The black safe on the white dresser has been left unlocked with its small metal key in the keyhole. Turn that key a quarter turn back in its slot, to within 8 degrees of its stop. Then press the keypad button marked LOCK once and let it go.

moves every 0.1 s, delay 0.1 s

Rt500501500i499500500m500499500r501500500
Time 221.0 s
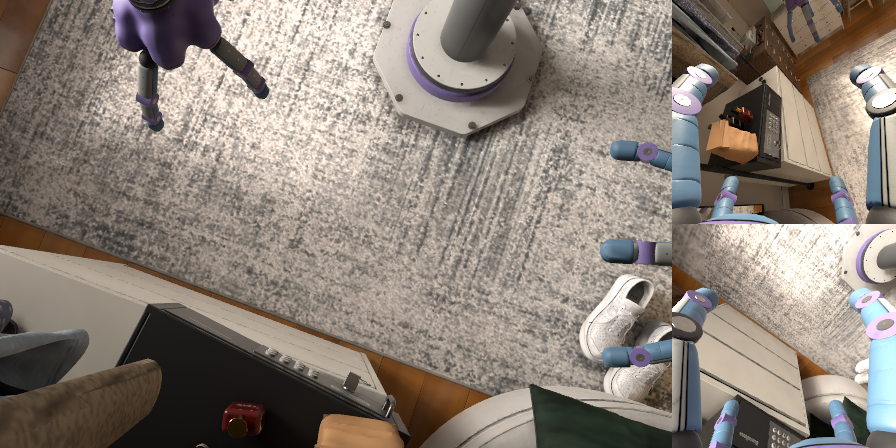C583 R448703338500600500589500455196t500390679i609500679m500609679r391500679 L576658264411545509505491599195t500610679i610500679m500390679r390500679

R503505493498499501500t500512500i488500500m500488500r512500500
R506512483495496503500
R512518471491493506500t500510500i489500500m500489500r511500500
R517522461487492508500t500506499i490500499m500490499r510500499
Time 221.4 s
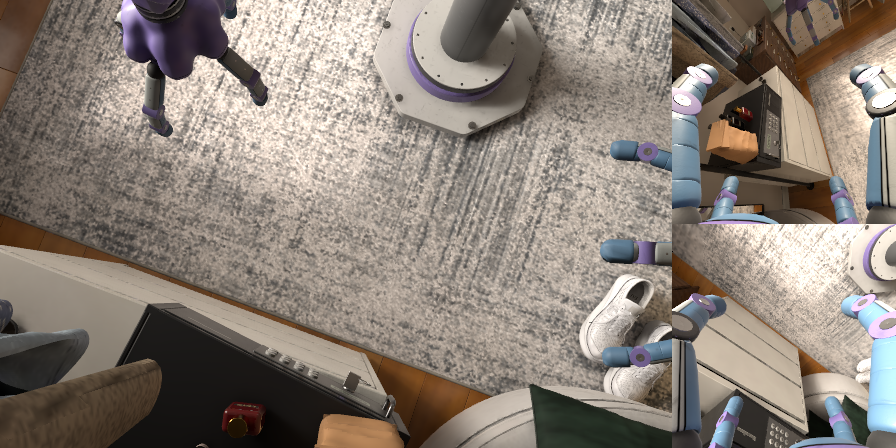C583 R450706333497600495591500458177t500402679i598500679m500598679r402500679 L576659264411545509505491599195t500610679i610500679m500390679r390500679

R520522455486491509500t500505500i489500500m500489500r511500500
R521521454486491510500t500505500i489500500m500489500r511500500
R523519456485492511500t500507500i488500500m500488500r512500500
R523517458485493511500t500508500i489500500m500489500r511500500
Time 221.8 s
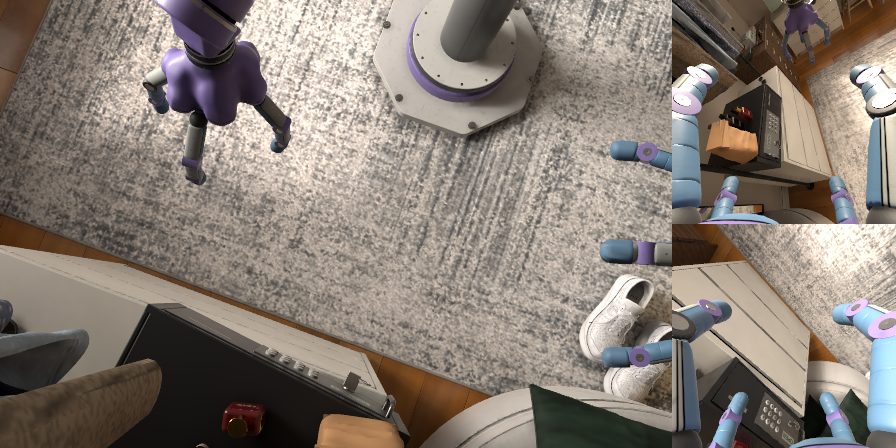C583 R458715313487596475595505470158t500408679i586500679m500586679r414500679 L576659264411545509505491599195t500610679i610500679m500390679r390500679

R524516459487493511500t500509500i489500500m500489500r511500500
R525516459487493511500t500509500i488500500m500488500r512500500
R526516460488494511500t500509500i488500500m500488500r512500500
R527518461488494512500t500509500i488500500m500488500r512500500
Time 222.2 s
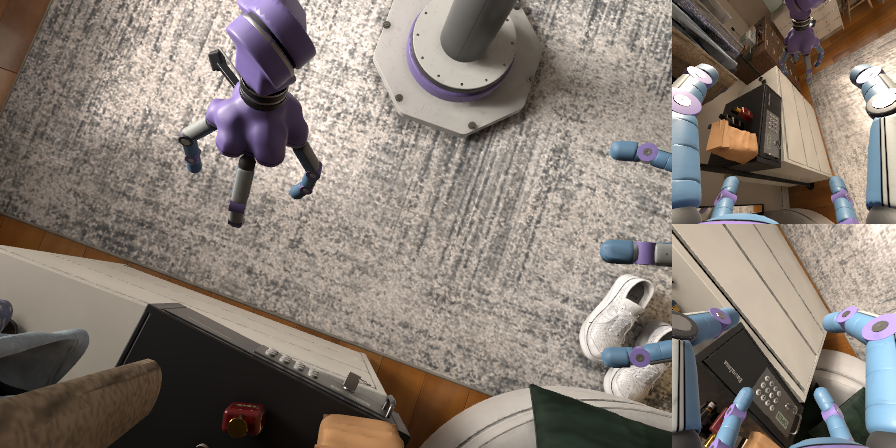C583 R468722295477587457597515479133t500419679i572500679m500572679r428500679 L576659264411545509505491599195t500610679i610500679m500390679r390500679

R529518459488494512500t500509500i488500500m500488500r512500500
R530519459489494513500t500509500i488500500m500488500r512500500
R532518459489494513500t500511500i488500500m500488500r512500500
R533518458489494514500t500512500i488500500m500488500r512500500
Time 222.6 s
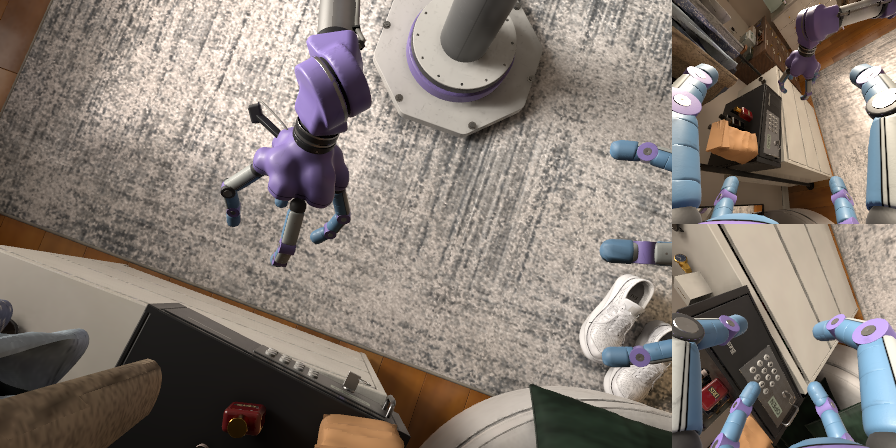C583 R480730277468576443595528484108t500431679i558500679m500558679r442500679 L576659264411545509505491599195t500610679i610500679m500390679r390500679

R533517458489494515500t500512500i487500500m500487500r513500500
R533516457489493515500t500512500i487500500m500487500r513500500
R533514457489493515500t500512500i487500500m500487500r513500500
R533512458489492515500t500512500i487500500m500487500r513500500
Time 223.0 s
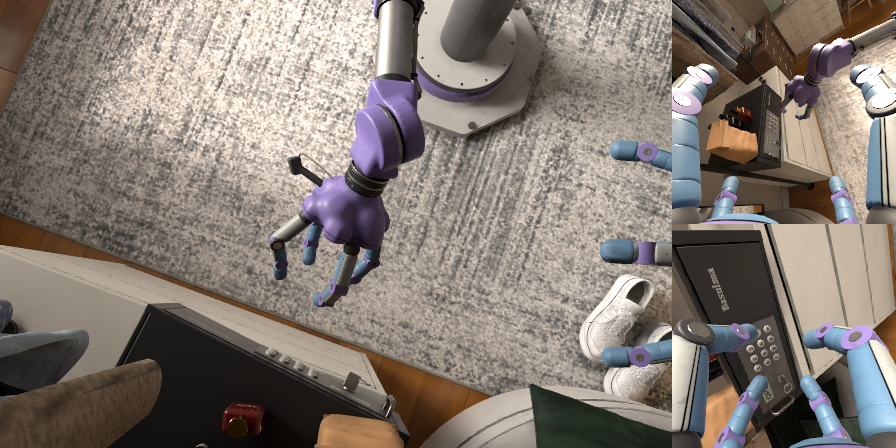C583 R493736258461559430589545488078t500446679i543500679m500543679r457500679 L576659264411545509505491599195t500610679i610500679m500390679r390500679

R534512459489490515500t500512500i494500500m500494500r506500500
R533512461490489515500t500512500i494500500m500494500r506500500
R530512468492489512500t500513500
R526510476494490509500t500503498i492500497m500492497r508500497
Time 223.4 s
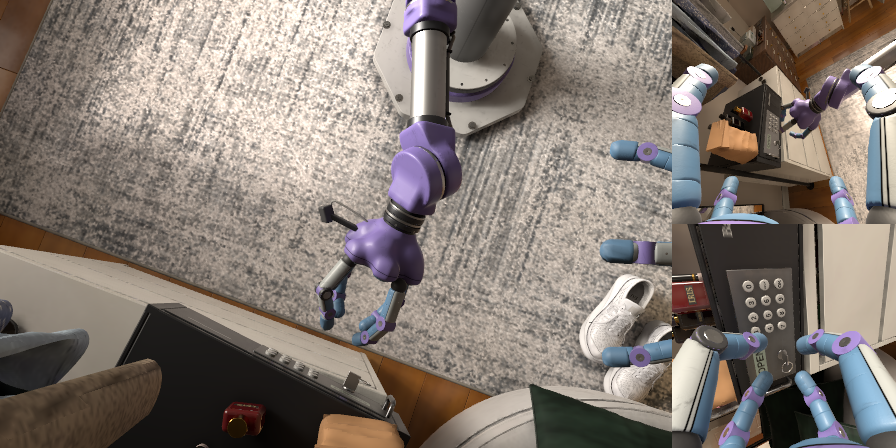C583 R507741241461541418579561493053t500461679i534500679m500534679r466500679 L576659264411545509505491599195t500610679i610500679m500390679r390500679

R517506486496493505500t500509495i483500492m500483492r518500492
Rt500503500i501500500m500501500r499500500
R501500499499499500500i505500502m500505502r495500502
Rt500499503
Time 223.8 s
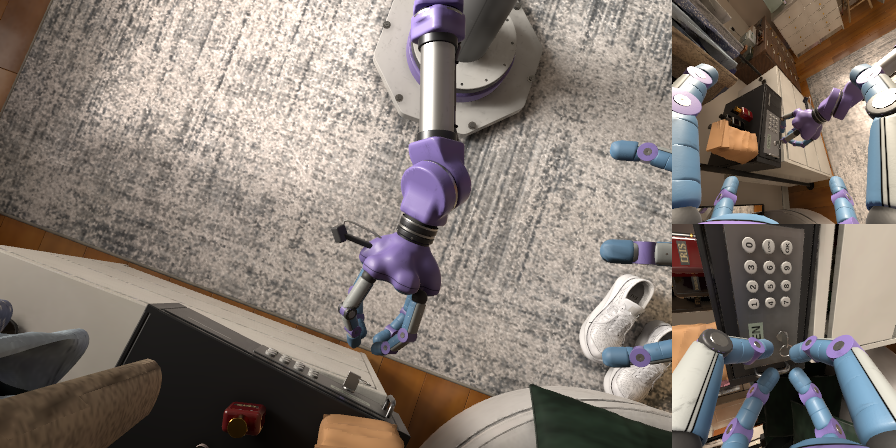C583 R513743236465535413575566496036t500469677i525500676m500525676r475500676 L576659264411545509505491599195t500610679i610500679m500390679r390500679

hold
R495505490
R489512475
R486515469500499500500
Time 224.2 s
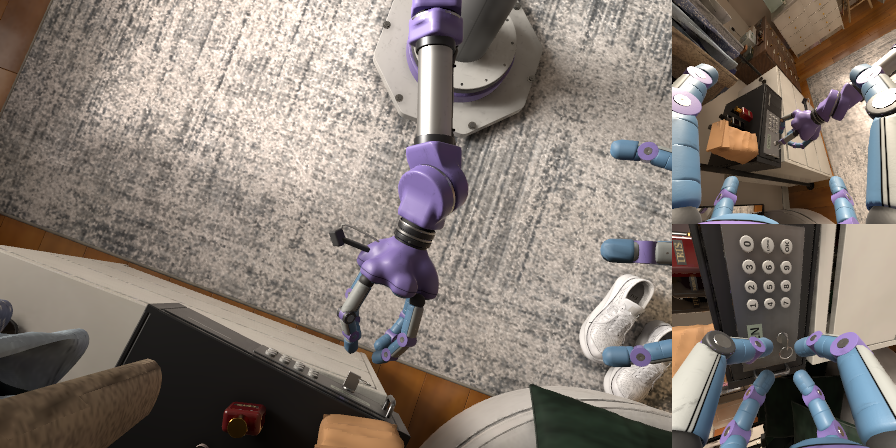C583 R512744233465534413575566495043t500468679i531500678m500531678r469500678 L576658264411545509505491599195t500610679i610500679m500390679r390500679

R488512475
R492508483
R495505488
R497504492t500511500i490500501m500490501r510500501
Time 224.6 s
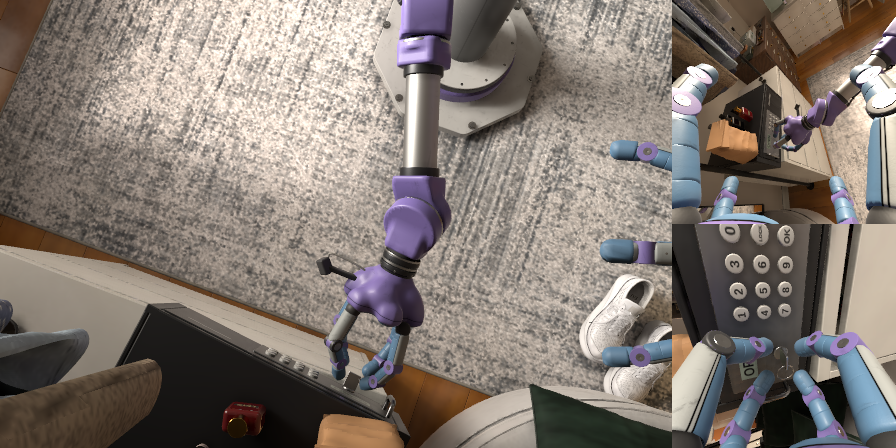C583 R508748223465534413575566496044t500468679i531500678m500531678r469500678 L576659264411545509505491599195t500610679i610500679m500390679r390500679

R498502494t500512500i489500501m500489501r511500501
R498501496t500513500i488500500m500495500r512500500
Rt500503499i495500498m499494498r505500498
Rt500508496i488500494m498487494r512500494
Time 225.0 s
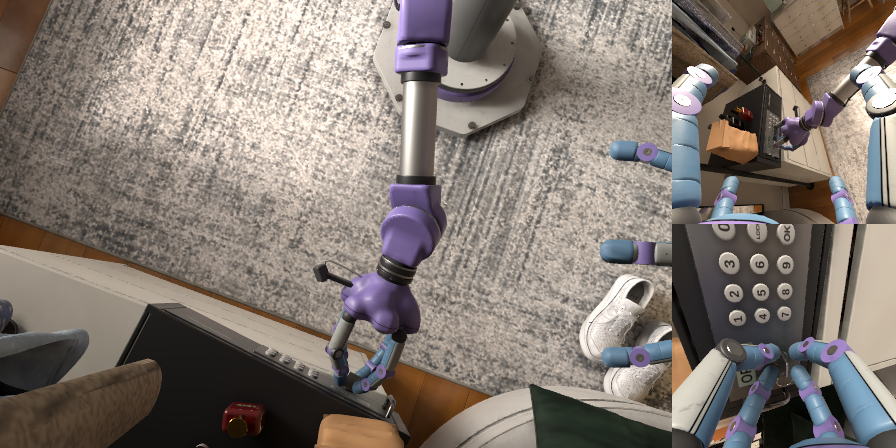C583 R506749221465534413575566496023t500481679i521500679m502523679r479500680 L576659264411545509505491599195t500610679i610500679m500390679r390500679

Rt500513493i481500489m498478489r519500489
Rt500512494i483500491m498482491r517500491
Rt500510494i481500489m498481489r517501490
R501499500t500505497i487500493m497487493r511501494
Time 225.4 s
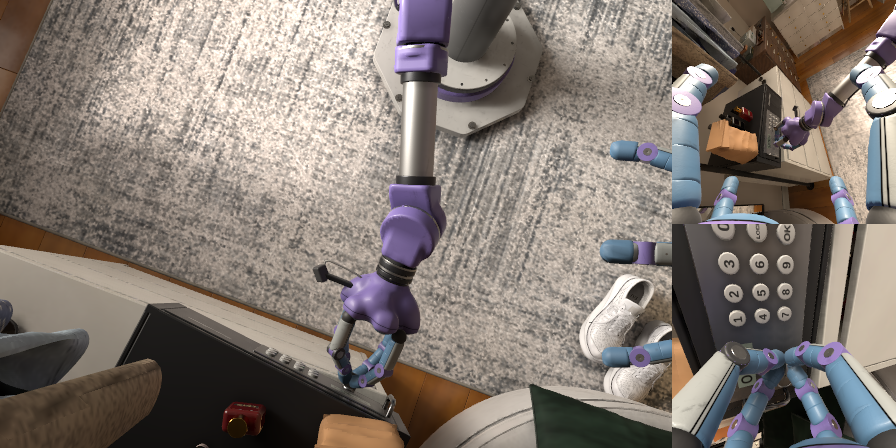C583 R506749221466534413575566496006t500488675i514500676m503514676r488499675 L576659264411545509505491599195t500610679i610500679m500390679r390500679

Ri488500493m497488493r510501494
R501499499503497507500i487500493m496488493
R501499499508492521500i487500492r511501494
R500499499513487533500t500506496i485500491m496486491r512502492
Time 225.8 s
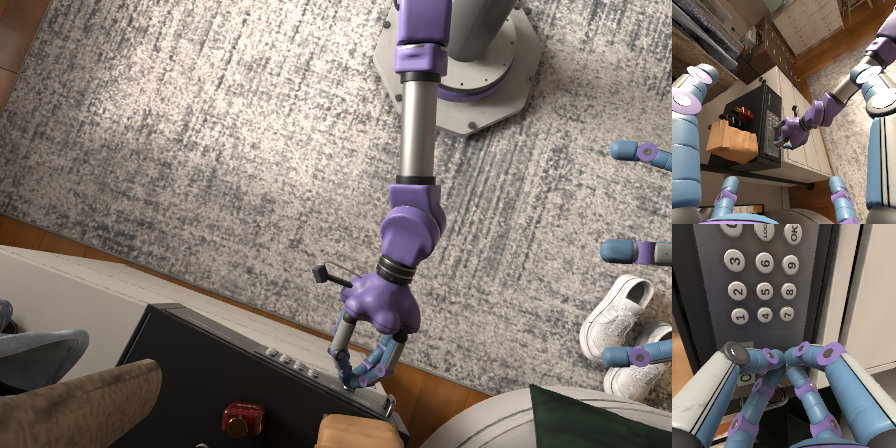C583 R506749221466534413570572501006t500488675i514500676m502513676r488499675 L576659264411545509505491599195t500610679i610500679m500390679r390500679

R501500499516485539500t500508495i484500490m497484490r515502491
R501500499517484542500t500509494i482499488m497482488r516501489
R501501499518483543500i483499490
R500501499518483543500t500509495i484499490m498483489
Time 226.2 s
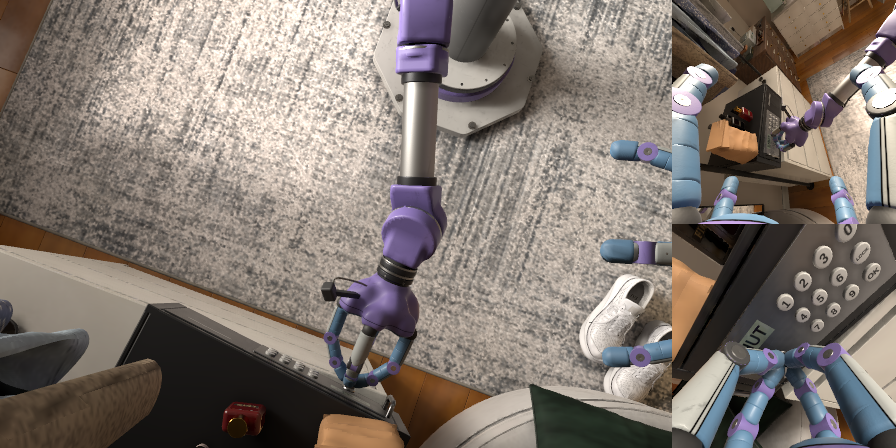C583 R506749220465534413515594530004t500489675i512500675m501512675r489498675 L576658264411545509505491599195t500610679i610500679m500390679r390500679

R500501500518483542500
R500502500517483542500
R499502499517484541500
R499503499515486536500i486498491m500485490
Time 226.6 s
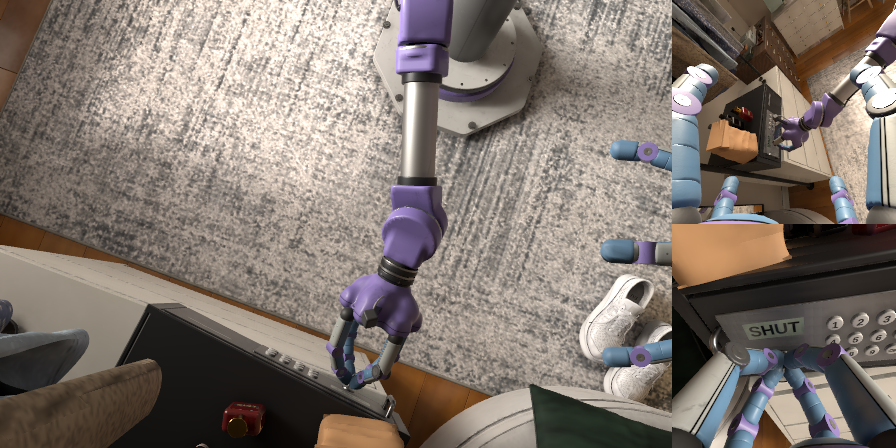C583 R507748220465534412450572548003t500488675i511500674m500511675r488498675 L576658264411545509505491599195t500610679i610500679m500390679r390500679

R498503500509492521500
hold
Rt500510494r518504489
R498503500501500500500i486497492r518505489
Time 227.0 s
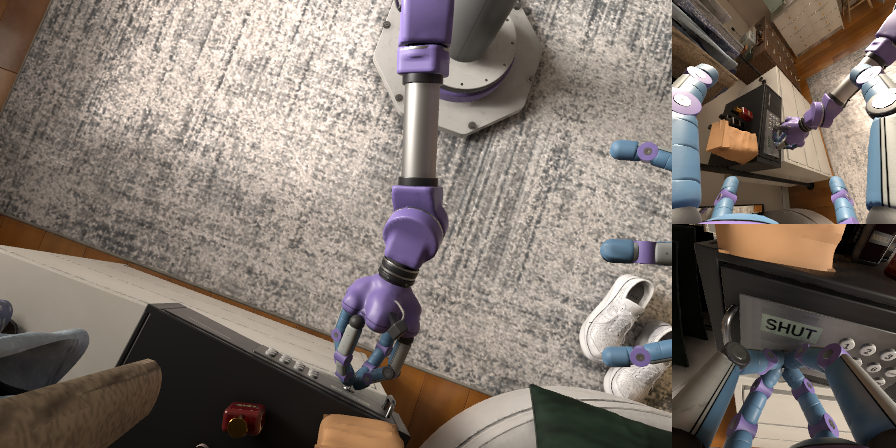C583 R507748220465534413429551548002t500488675i511501674m499510674r488497675 L576658264411545509505491599195t500610679i610500679m500390679r390500679

hold
Ri486496492r518505488
R500500500500500500500
hold
Rr518505488
Ri487495492m500485490
R499501499t500508495i489496494m500488492r515504490
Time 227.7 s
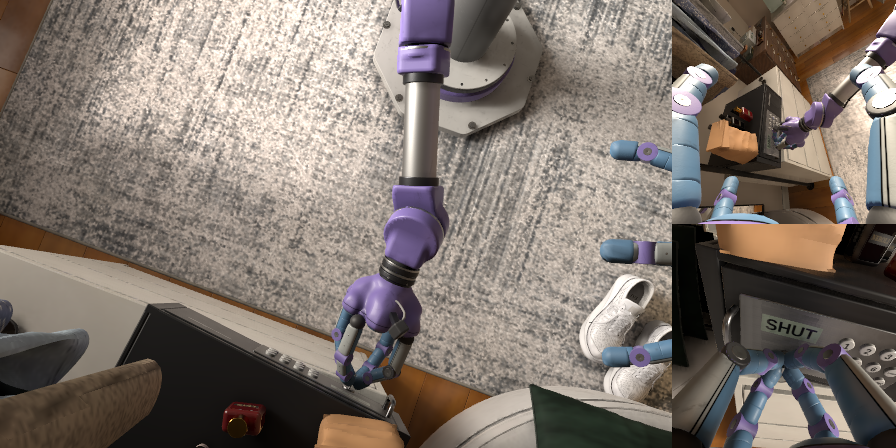C583 R507748220465533413429551548002t500488675i511501675m499510674r488497675 L576658264411545509505491599195t500610679i610500679m500390679r390500679

R498502500501499501500t500503498i496498498m500495497r506502497
R498503500502498503500t500499500i501500500m500501500r499500500
R498503501502498503500t500497500i503500500m500503500r497500500
R499503503502499503500t500495499i505500500m500505500r494501500
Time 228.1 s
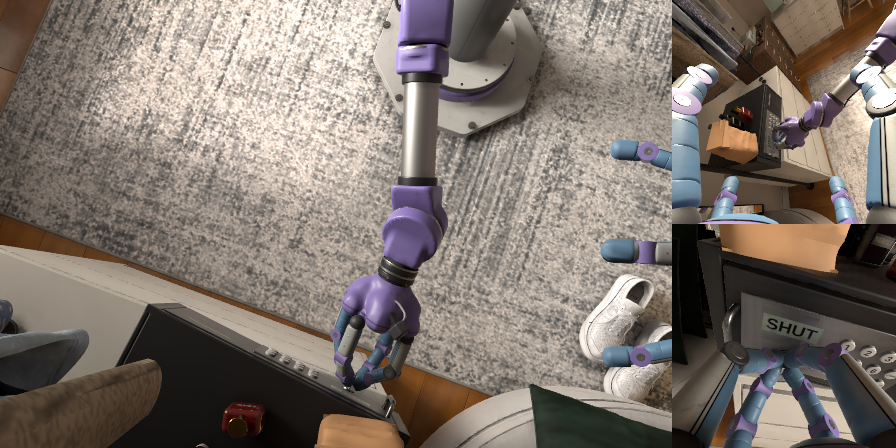C583 R507748220466534412427549548006t500486676i513501675m499511674r487496676 L576658264411545509505491599195t500610679i610500679m500390679r390500679

R502501508t500491501i512500502m501511502r488503501
R504499513t500490502i513499503m501512503r486505502
R500497518499502498500t500492503i510499503m501511504r486506503
R494495520498504496500t500495502m500507503r494503503
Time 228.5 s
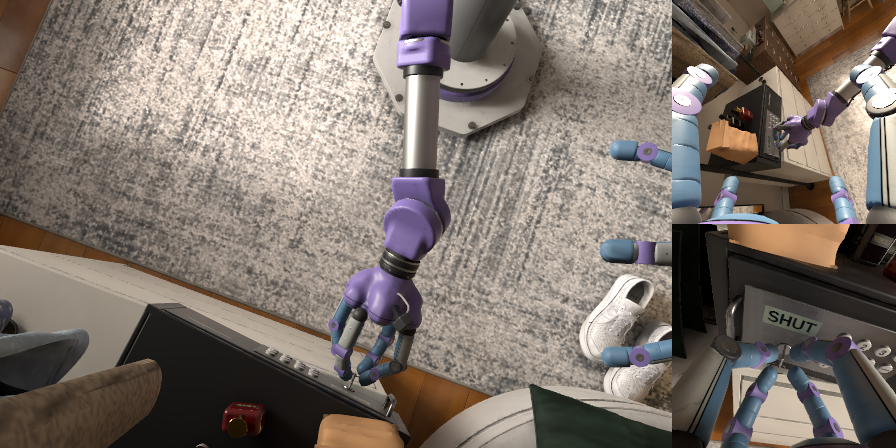C583 R508749224465535413426547548026t500476677i524500677m500522676r474499677 L576658264411545509505491599195t500610679i610500679m500390679r390500679

R483494522497505495500i502500501m500504502r500501501
R472493523496507494500i501500501
R465494522497508493500r502499500
R463494519497507493500m500501500
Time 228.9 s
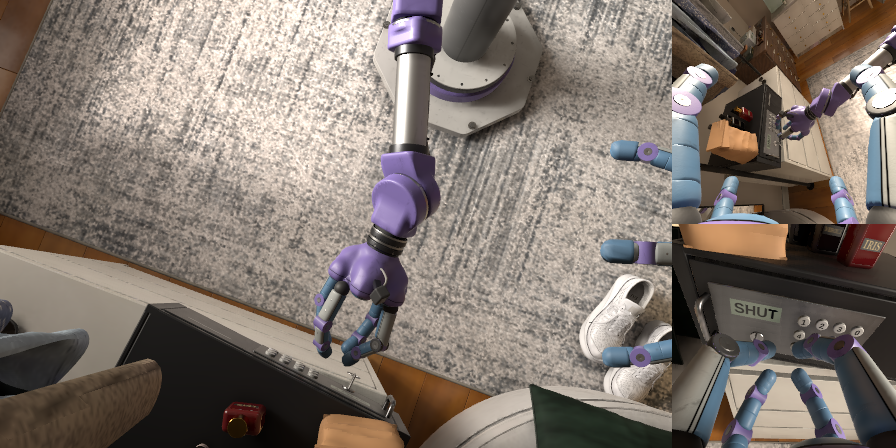C583 R499746234461534415435555552034t500473679i527500678m500527679r472501679 L576658264411545509505491599195t500610679i610500679m500390679r390500679

R460494515497506493500
R460496511498506493500
R468497506498505495500
R478499502499504496500
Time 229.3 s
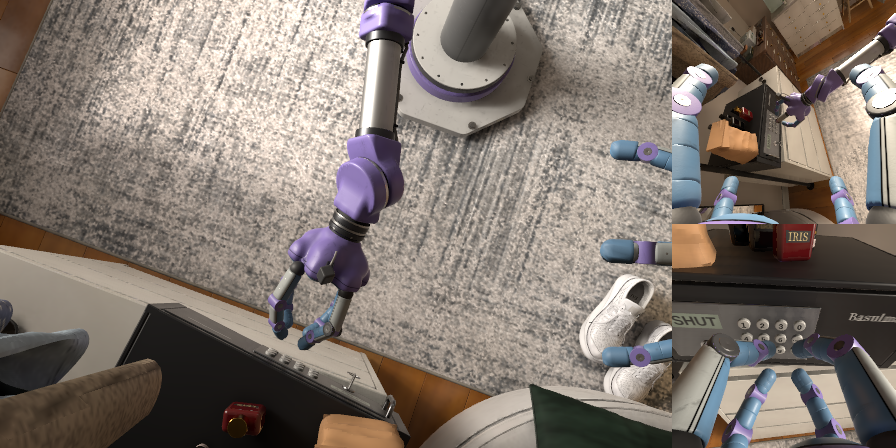C583 R482744240457536417446563555035t500473679i528500679m500528679r472500679 L576658264411545509505491599195t500610679i610500679m500390679r390500679

R489500500
hold
R500500500500501500500
hold
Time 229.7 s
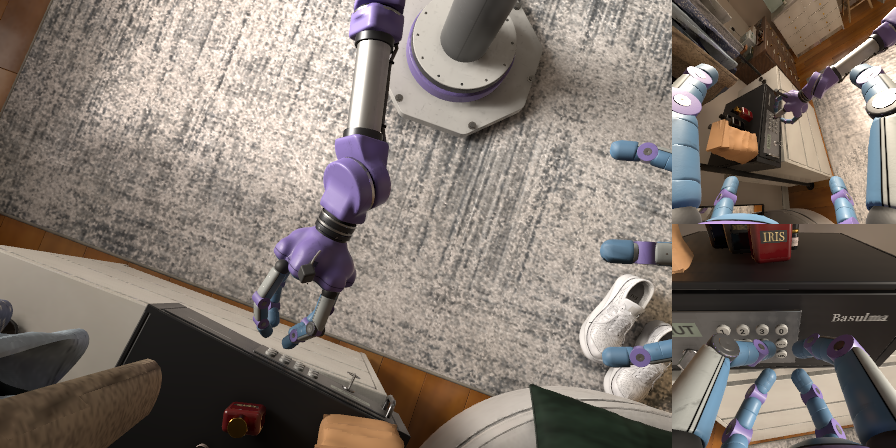C583 R478744240456536418449565556035t500473679i528500679m500528679r472500679 L576659264411545509505491599195t500610679i610500679m500390679r390500679

R500500500
hold
Rt500507500i501501502m500500502r500501502
Rt500524497i502502506m500503507r498502506
Rt500544488i503504509m500503509r498503509
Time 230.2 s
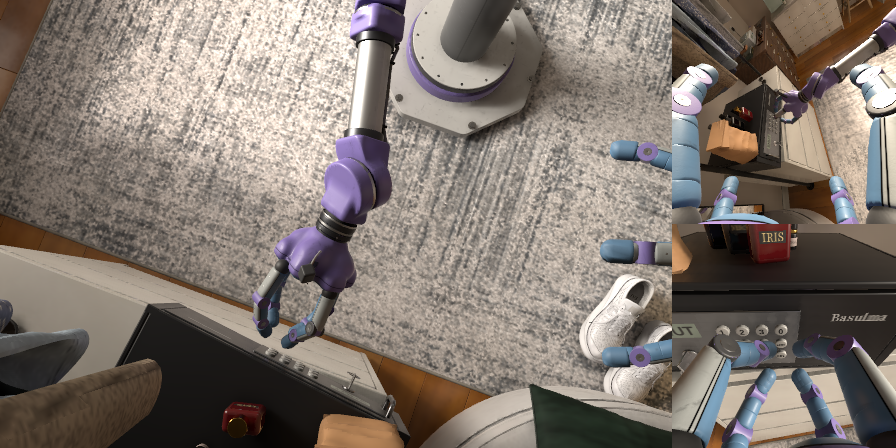C583 R478744240455536418449565556032t500476679i528500680m500528680r471500680 L576659264411545509505491599195t500610679i610500679m500390679r390500679

Rt500545483i508504509m499509509r497503508
Rt500534483i499503503m499498503r501502503
Ri494502500m499494500r504501500
Ri496501500m500496500r501500500
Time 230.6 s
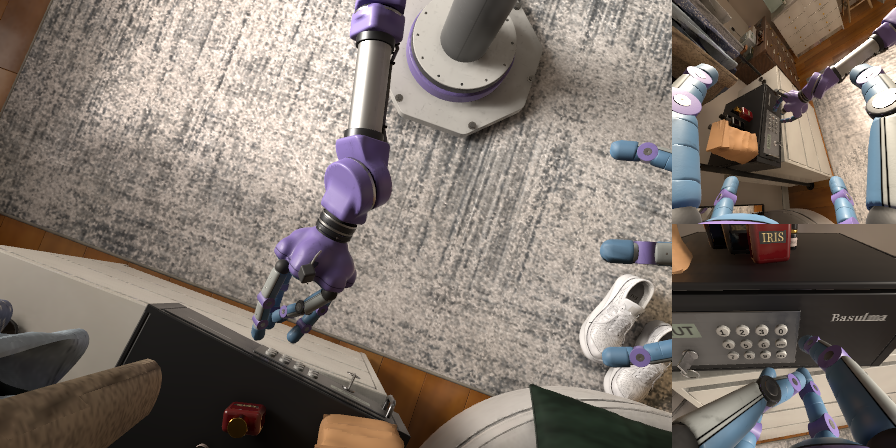C583 R478744240455536418449565556000t500525663i534505689m499534689r468503689 L576658264411545509505491599195t500610679i610500679m500390679r390500679

Rt500500499i497500498m500495497r502499498
Rt500493505i495497485m501487484r504498485
Rt500478515i494496462m501495461r502497463
Rt500483512i506496453m501504450r494497451
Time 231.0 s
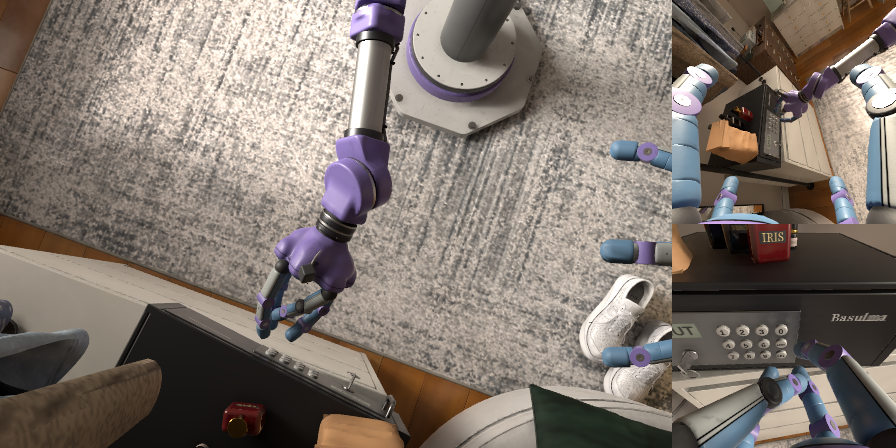C583 R478744240455536418449565556000t500525662i523504680m499528683r476502680 L576659264411545509505491599195t500610679i610500679m500390679r390500679

Rt500476516i512497463m501500455r488498460
Rm500503473
Rt500492504i506499495m500505492r494500497
Ri504500496m500504497r498500498
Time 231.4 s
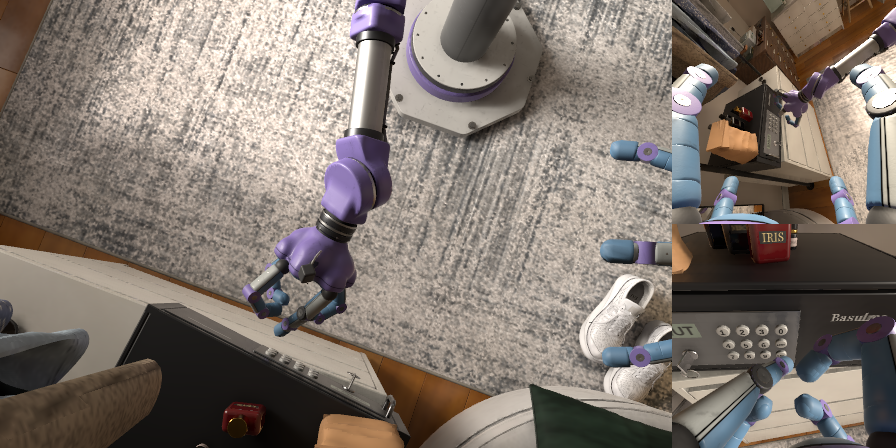C583 R478744240455536418449565556010t500502678i531500636m500532634r467500634 L576659264411545509505491599195t500610679i610500679m500390679r390500679

Ri502500496m500502498
R500500498
R500501496
R499502494
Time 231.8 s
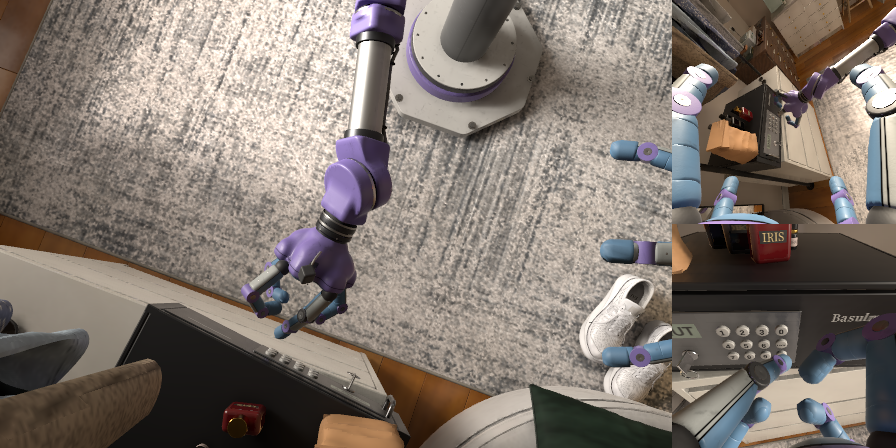C583 R478744239455536418449565556015t500500679i534500632m500534632r466500633 L576658264411545509505491599195t500610679i610500679m500390679r390500679

R499501494
R498501495
R498500495
R498500495
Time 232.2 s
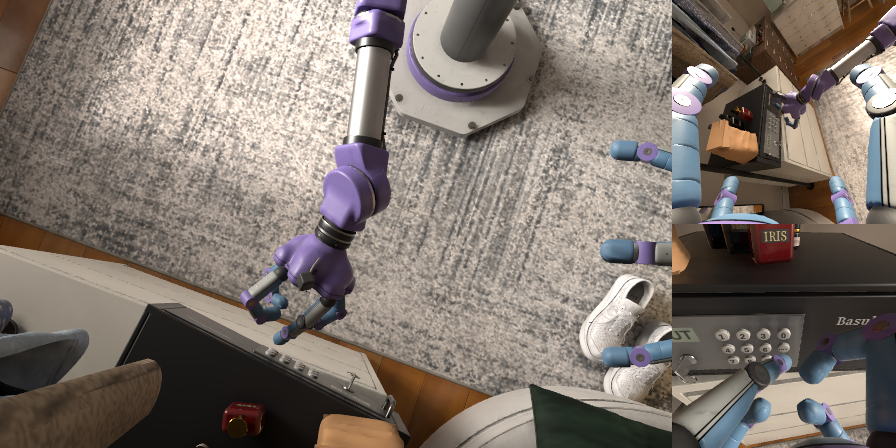C583 R477745237455536418449565557015t500500679i534500632m500534632r466500632 L576659264411545509505491599195t500610679i610500679m500390679r390500679

R498499495
R498501496
R498500496
R498500496
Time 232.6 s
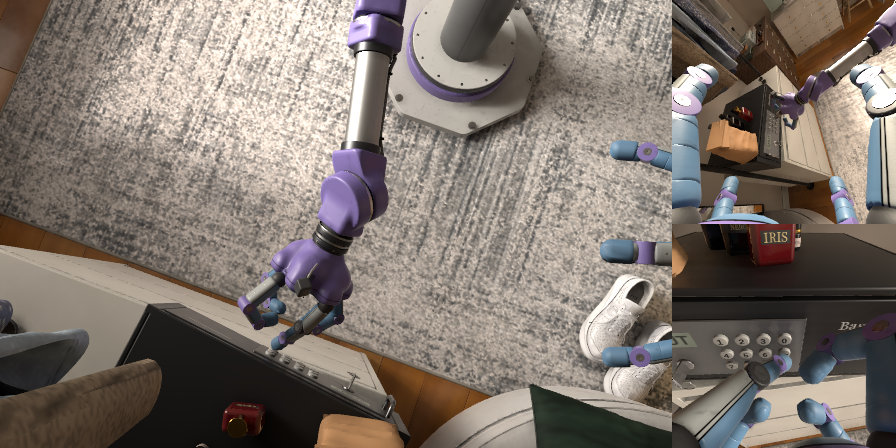C583 R477745235455536418449565556015t500500679i534500632m500534632r466500632 L576659264411545509505491599195t500610679i610500679m500390679r390500679

R498500496
R497500496
R500500500
Rt500497502
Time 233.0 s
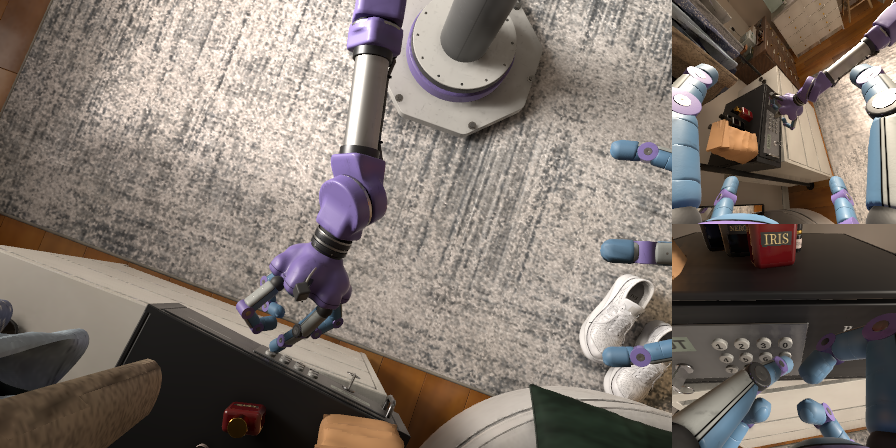C583 R476744234455536418449565556012t500503677i534500632m500534632r466500632 L576658264411545509505491599195t500610679i610500679m500390679r390500679

Rt500497502
Rt500497502
Rt500497502
R500500500
Rt500496502
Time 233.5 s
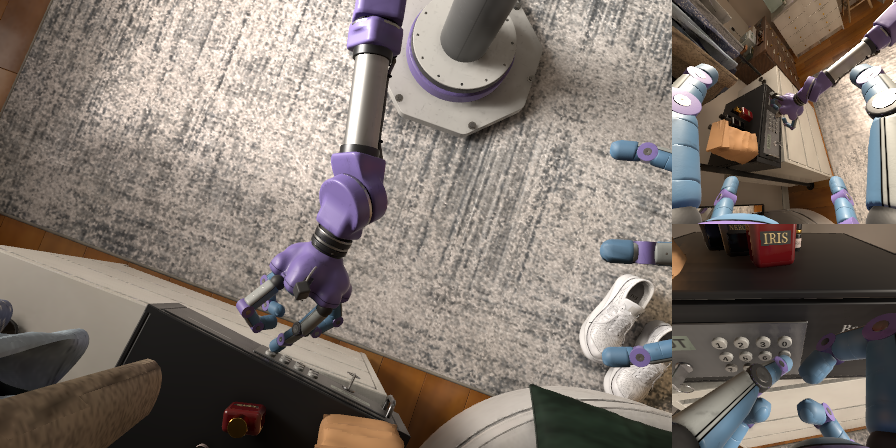C583 R476744234455536418449565557014t500501678i534500632m500534632r466500632 L576658264411545509505491599195t500610679i610500679m500390679r390500679

R501500504t500499500
R504500510t500499500
R509497520499501498500t500497501
R514492529497502496500t500499500
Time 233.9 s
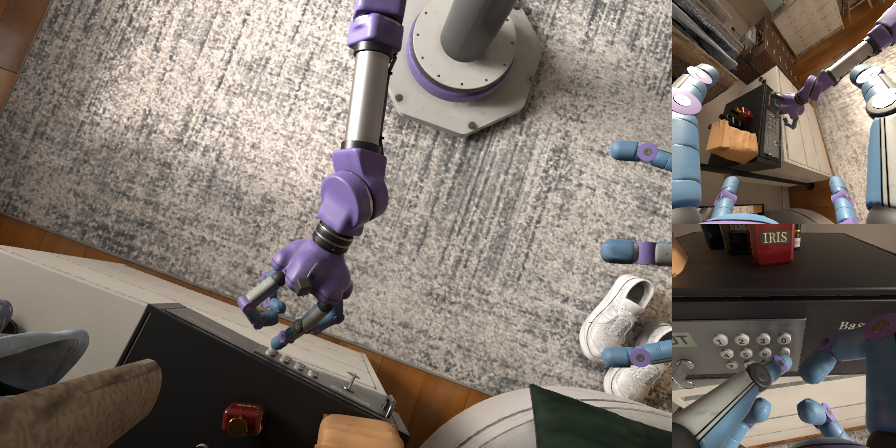C583 R477744236455536418449565557015t500500679i534500632m500534632r466500632 L576659264411545509505491599195t500610679i610500679m500390679r390500679

R517486538496503494500
R518481543496503493500t500501499
R517478542496503493500t500501500
R516477539496503494500
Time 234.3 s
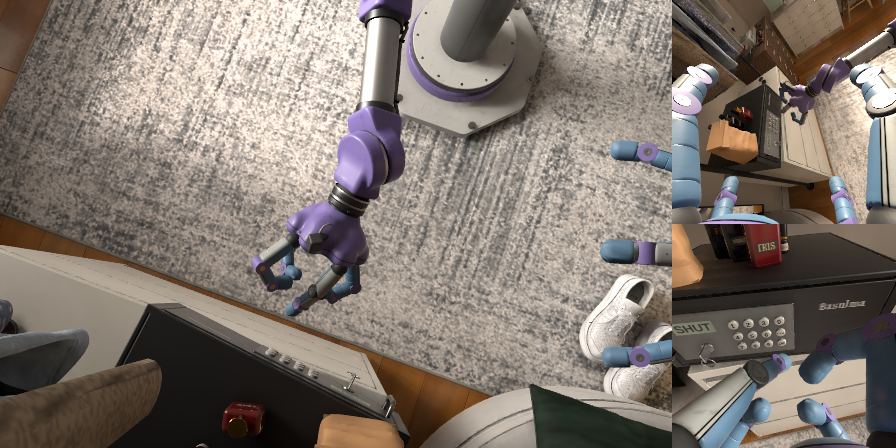C583 R484739251456536418457571555016t500499679i534500632m500534632r466500632 L576659264411545509505491599195t500610679i610500679m500390679r390500679

R513480533496503494500
R510485525496503494500
R506491515497502495500
hold
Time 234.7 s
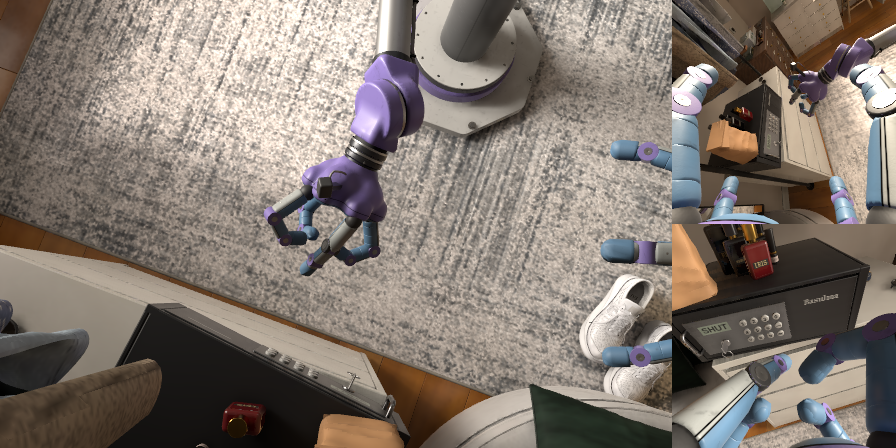C583 R489730266456536418466578552015t500500679i534500632m500534632r466500632 L576658264411545509505491599195t500610679i610500679m500390679r390500679

hold
hold
hold
hold
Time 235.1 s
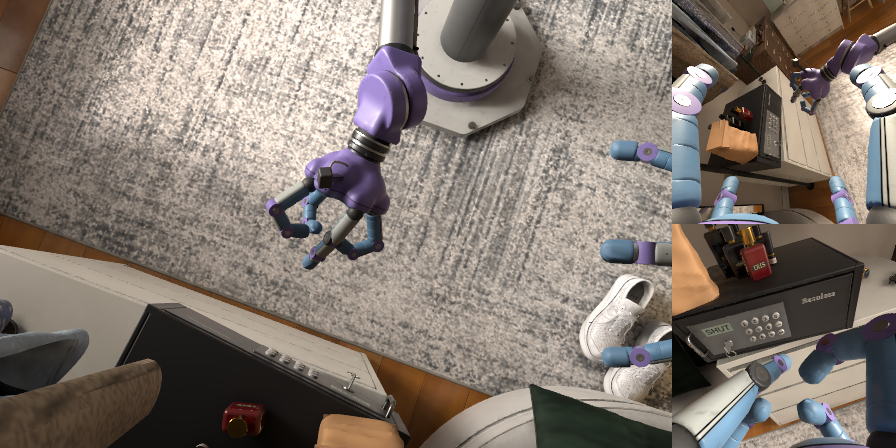C583 R490730267456536418468579552015t500500679i534500632m500534632r466500632 L576659264411545509505491599195t500610679i610500679m500390679r390500679

hold
hold
hold
hold
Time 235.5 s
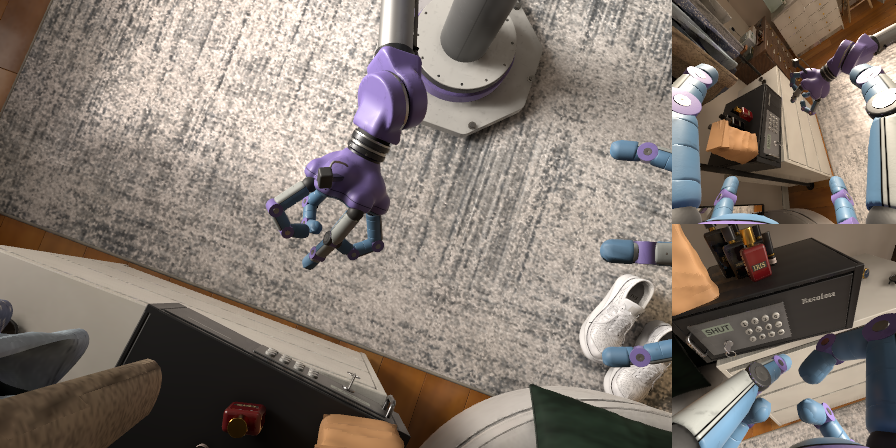C583 R490730267456536418468579552015t500500679i534500632m500534632r466500632 L576659264411545509505491599195t500610679i610500679m500390679r390500679

hold
hold
hold
hold
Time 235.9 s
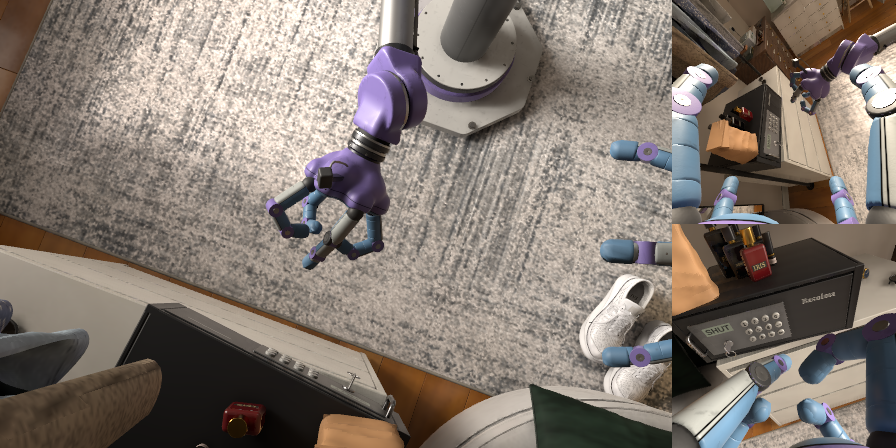C583 R490730267456536418468579552015t500500679i534500632m500534632r466500632 L576659264411545509505491599195t500610679i610500679m500390679r390500679

done
